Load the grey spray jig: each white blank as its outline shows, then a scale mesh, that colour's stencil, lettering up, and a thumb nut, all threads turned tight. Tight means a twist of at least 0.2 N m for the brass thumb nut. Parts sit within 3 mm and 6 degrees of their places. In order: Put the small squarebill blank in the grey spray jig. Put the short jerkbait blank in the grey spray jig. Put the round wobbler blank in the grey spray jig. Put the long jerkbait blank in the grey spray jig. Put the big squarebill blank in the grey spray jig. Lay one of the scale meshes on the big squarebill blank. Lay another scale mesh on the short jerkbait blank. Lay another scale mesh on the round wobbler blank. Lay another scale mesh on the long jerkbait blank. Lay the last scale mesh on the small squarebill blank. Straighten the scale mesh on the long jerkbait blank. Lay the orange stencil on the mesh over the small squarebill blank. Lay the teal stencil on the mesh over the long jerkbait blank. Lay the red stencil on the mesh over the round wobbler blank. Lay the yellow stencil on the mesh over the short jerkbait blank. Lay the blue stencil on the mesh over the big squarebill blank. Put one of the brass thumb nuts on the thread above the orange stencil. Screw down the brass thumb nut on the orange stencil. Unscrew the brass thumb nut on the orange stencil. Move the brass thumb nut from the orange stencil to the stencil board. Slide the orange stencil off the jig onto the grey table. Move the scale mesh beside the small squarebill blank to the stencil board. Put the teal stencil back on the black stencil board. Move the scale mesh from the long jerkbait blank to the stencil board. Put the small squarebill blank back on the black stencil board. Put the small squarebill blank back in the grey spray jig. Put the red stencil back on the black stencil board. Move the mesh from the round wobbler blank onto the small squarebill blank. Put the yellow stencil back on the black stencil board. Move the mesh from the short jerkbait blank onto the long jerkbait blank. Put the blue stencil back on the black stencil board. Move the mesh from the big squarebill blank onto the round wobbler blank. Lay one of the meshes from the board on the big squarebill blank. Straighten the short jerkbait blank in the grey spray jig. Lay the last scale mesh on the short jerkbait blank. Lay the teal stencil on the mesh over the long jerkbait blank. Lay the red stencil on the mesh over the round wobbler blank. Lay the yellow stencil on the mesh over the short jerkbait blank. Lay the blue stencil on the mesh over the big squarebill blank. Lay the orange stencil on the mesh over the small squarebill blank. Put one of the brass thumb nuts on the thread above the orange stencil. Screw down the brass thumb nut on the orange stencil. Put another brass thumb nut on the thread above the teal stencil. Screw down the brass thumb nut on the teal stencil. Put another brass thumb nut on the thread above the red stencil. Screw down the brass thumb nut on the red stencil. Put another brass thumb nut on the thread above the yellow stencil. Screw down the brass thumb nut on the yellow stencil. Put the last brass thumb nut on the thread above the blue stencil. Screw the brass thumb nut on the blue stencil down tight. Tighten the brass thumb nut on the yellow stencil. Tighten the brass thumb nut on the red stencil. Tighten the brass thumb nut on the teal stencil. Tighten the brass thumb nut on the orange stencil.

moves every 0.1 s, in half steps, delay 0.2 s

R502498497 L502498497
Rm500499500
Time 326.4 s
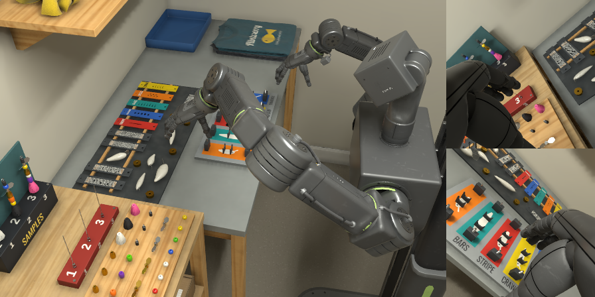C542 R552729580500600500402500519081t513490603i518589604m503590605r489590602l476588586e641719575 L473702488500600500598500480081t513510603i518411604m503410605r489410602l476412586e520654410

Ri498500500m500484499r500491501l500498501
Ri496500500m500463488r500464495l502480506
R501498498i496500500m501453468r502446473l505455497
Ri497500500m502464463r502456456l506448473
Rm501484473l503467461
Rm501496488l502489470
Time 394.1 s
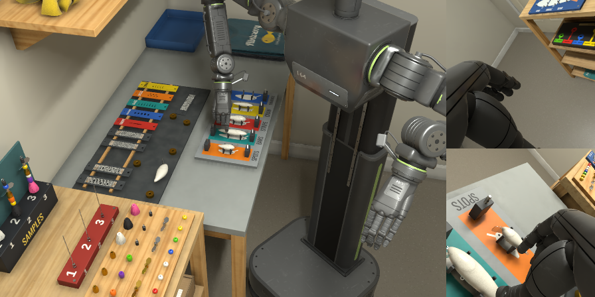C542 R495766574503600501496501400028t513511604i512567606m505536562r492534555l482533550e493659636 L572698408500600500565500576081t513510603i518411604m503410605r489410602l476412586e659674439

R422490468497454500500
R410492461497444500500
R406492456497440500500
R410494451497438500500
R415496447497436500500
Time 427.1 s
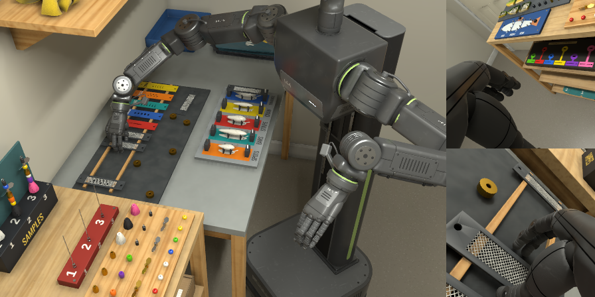C542 R407781568500600498474498403040t512513605i520565606m506565606r492534555l482533550e470705621 L543714419500600500577500564081t513510603i518411604m503410605r489410602l476412586e635689436

Rt500499500i500494500m500494500
Rt501504499i499498499m499498499
Rt501510498i499498499m499497498r500500498l500500498
Rt501516497i499497499m500497498
Rt501514498i500495499m500496498r500500497l501500498
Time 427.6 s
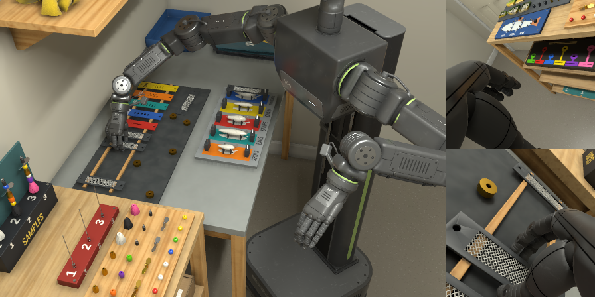C542 R407781568501600498474498403035t512513604i520561605m505561606r492534555l482533550e470705621 L543714419500600500577500564081t513510603i518411604m503410605r489410602l476412586e635689436

Ri500493499m500494498l501501498
R502490501m500493498r500500498
R502478501i499493499r500500498l500500498
R510456507
R521434515r500500498l500500498
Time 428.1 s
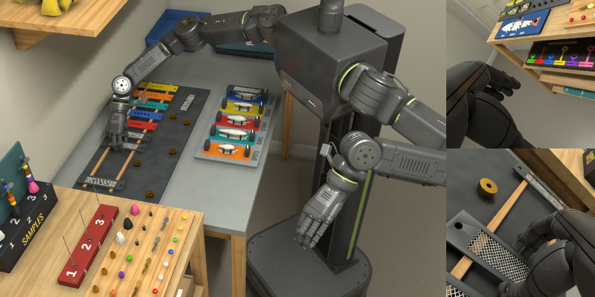C542 R407780568501600498474498403034t513515604i520561605m506562605r492534552l483534547e470704621 L543714419500600500577500564081t513510603i518411604m503410605r489410602l476412586e635689436

R546424532
R577428554r500500498l500501498
R606442573
R623460583
R632476584t500513498r500501499l500501499
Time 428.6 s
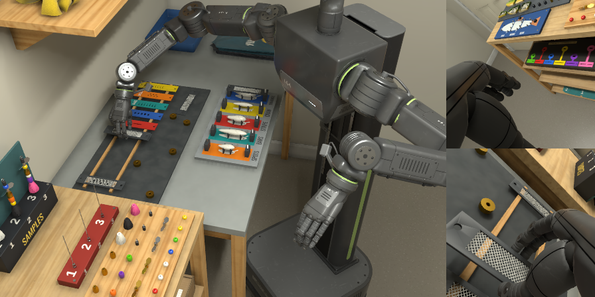C542 R416767574501600498474498403034t513515604i520561605m506562605r492534549l482534544e479694638 L543714419500600500577500564081t513510603i518411604m503410605r489410602l476412586e635689436

R636486582
R641494579
R643498575e602438560
R647500571t501513498m499494499r499501499
R649500565
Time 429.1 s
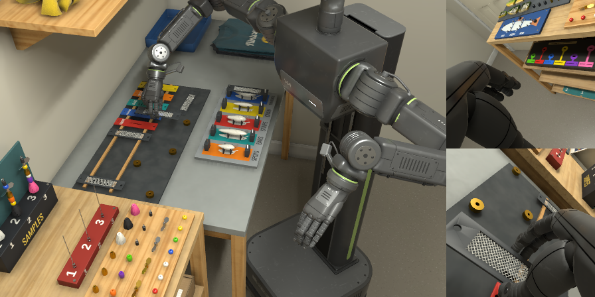C542 R444763592500600498474498403034t512515604i520561605m506562605r492535548l482535543e500680656 L543714420500600500577500564081t513510603i518411604m503410605r489410602l476412586e635689436

R651500561498498499500
R653500555
R654500551
R656500545
R654500541
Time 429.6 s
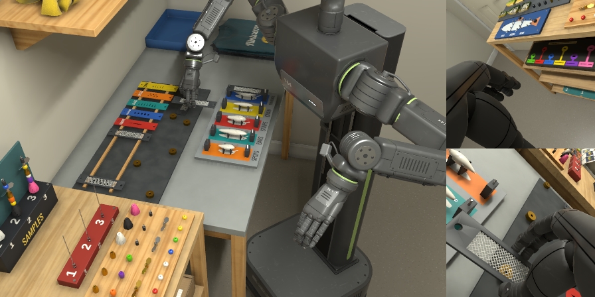C542 R475763606500600497475498403034t512515604i520561605m505562605r491535547l482535543e524669663 L543714420500600500577500564081t513510603i518411604m503410605r489410602l476412586e635689436

R650500536
R632504530
R607510524
R573520516
R538526508
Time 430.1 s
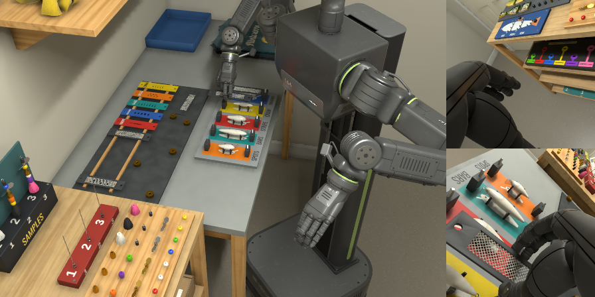C542 R506763614500600497475497403034t512515604i520561605m505562605r491535547l482535543e552664661 L543714420500600500577500564081t513510603i518411604m503410605r489410602l476412586e635689436

R515526503
hold
hold
hold
R502500501
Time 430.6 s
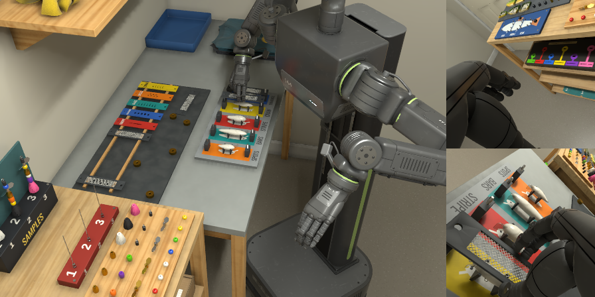C542 R513768615501600497475497403034t512515604i520561605m505562605r491535547l482535543e554666661 L543714420500600500577500564081t513510603i518411604m503410605r489410602l476412586e635689436

hold
hold
R498504503500502497500
R495506504
R496508502500502497500
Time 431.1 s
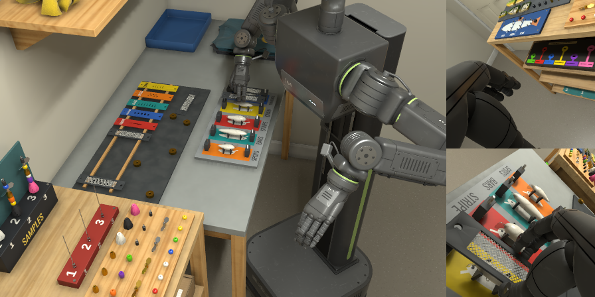C542 R513768616501600497475498403034t512515604i520561605m505562605r491535547l482535543e554666661 L543714420500600500577500564081t513510603i518411604m503410605r489410602l476412586e635689436

R499510502
R500512500
R500514500
R500514500
R500516500
